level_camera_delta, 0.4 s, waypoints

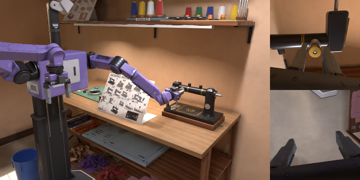R -360 347 1016, 0 100 0, 63 0 78, 94. L 301 439 1449, 63 0 78, -76 -22 61, 37. Base. Camera 1445, 0 29 96, 100 -1 0

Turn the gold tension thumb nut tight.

R500500500 L500500500500500500466
